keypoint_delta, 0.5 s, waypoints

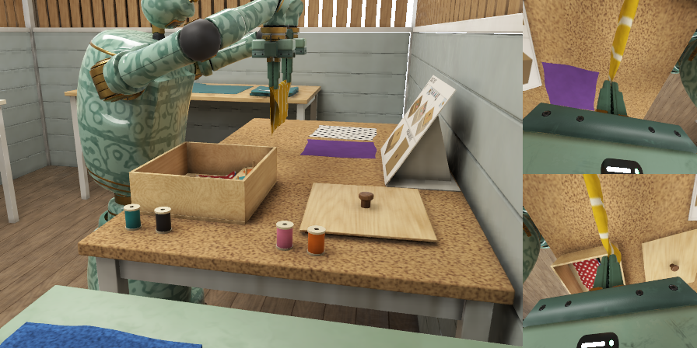R 34 140 1320, 1 100 -1, 97 -1 -24, 2. L 80 139 1492, 0 100 0, -97 0 24, 2. Base. Camera 1202, 0 29 96, 100 0 0

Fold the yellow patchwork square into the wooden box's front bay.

R502499500504500498496500501 L501499499505500499497500501 B500500500
